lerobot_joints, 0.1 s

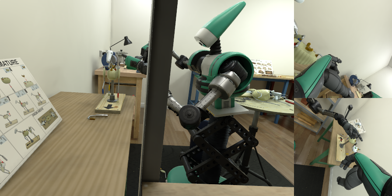R joints 61 79 -14 112 109 -89 -32, 435 -305 1090, 16 -9 -98, 47 88 0, 29, tips 15 25 124, 24 69 125, 6 69 125, -10 40 66, -22 39 59. L joints 52 20 -40 111 42 -24 100, 537 -97 1130, -1 -98 19, -100 1 -5, 71, tips 15 12 123, 15 -106 124, 6 -44 75, -10 -40 66, -21 -39 59. Torso joints 190. Base. Camera 511 1075 1190, -7 -96 -26, -100 5 7
{"right_j1.pos": 60.7, "right_j2.pos": 79.4, "right_j3.pos": -14.5, "right_j4.pos": 112.1, "right_j5.pos": 109.1, "right_j6.pos": -88.6, "right_j7.pos": -31.6, "right_grip.pos": 31, "right_thumb_x.pos": 14.9, "right_thumb_y.pos": 24.6, "right_thumb_z.pos": 124.2, "right_index_x.pos": 23.8, "right_index_y.pos": 68.9, "right_index_z.pos": 125.5, "right_middle_x.pos": 6.1, "right_middle_y.pos": 69.0, "right_middle_z.pos": 125.1, "right_ring_x.pos": -9.8, "right_ring_y.pos": 40.1, "right_ring_z.pos": 65.8, "right_little_x.pos": -21.5, "right_little_y.pos": 38.7, "right_little_z.pos": 59.0, "left_j1.pos": 51.7, "left_j2.pos": 20.3, "left_j3.pos": -39.8, "left_j4.pos": 110.8, "left_j5.pos": 42.1, "left_j6.pos": -24.5, "left_j7.pos": 99.6, "left_grip.pos": 74, "left_thumb_x.pos": 15.4, "left_thumb_y.pos": 11.5, "left_thumb_z.pos": 123.2, "left_index_x.pos": 15.1, "left_index_y.pos": -105.6, "left_index_z.pos": 123.7, "left_middle_x.pos": 6.3, "left_middle_y.pos": -43.6, "left_middle_z.pos": 75.1, "left_ring_x.pos": -9.9, "left_ring_y.pos": -39.9, "left_ring_z.pos": 66.0, "left_little_x.pos": -21.0, "left_little_y.pos": -38.9, "left_little_z.pos": 59.4, "t1.pos": 189.8, "forward.pos": 0.0, "left.pos": 0.0, "turn_left.pos": 0.0}

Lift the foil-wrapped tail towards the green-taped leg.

{"right_j1.pos": 60.8, "right_j2.pos": 79.3, "right_j3.pos": -14.5, "right_j4.pos": 112.1, "right_j5.pos": 109.0, "right_j6.pos": -88.6, "right_j7.pos": -31.5, "right_grip.pos": 31, "right_thumb_x.pos": 14.8, "right_thumb_y.pos": 24.7, "right_thumb_z.pos": 124.2, "right_index_x.pos": 23.8, "right_index_y.pos": 69.0, "right_index_z.pos": 125.4, "right_middle_x.pos": 6.1, "right_middle_y.pos": 69.1, "right_middle_z.pos": 125.1, "right_ring_x.pos": -9.9, "right_ring_y.pos": 39.9, "right_ring_z.pos": 65.1, "right_little_x.pos": -21.3, "right_little_y.pos": 38.7, "right_little_z.pos": 59.1, "left_j1.pos": 53.4, "left_j2.pos": 22.5, "left_j3.pos": -40.7, "left_j4.pos": 110.9, "left_j5.pos": 44.7, "left_j6.pos": -24.1, "left_j7.pos": 98.5, "left_grip.pos": 60, "left_thumb_x.pos": 15.4, "left_thumb_y.pos": -1.5, "left_thumb_z.pos": 124.2, "left_index_x.pos": 15.1, "left_index_y.pos": -96.6, "left_index_z.pos": 125.7, "left_middle_x.pos": 6.0, "left_middle_y.pos": -43.2, "left_middle_z.pos": 74.3, "left_ring_x.pos": -10.0, "left_ring_y.pos": -39.8, "left_ring_z.pos": 66.0, "left_little_x.pos": -20.7, "left_little_y.pos": -38.9, "left_little_z.pos": 59.4, "t1.pos": 189.8, "forward.pos": 0.0, "left.pos": -0.1, "turn_left.pos": 0.0}
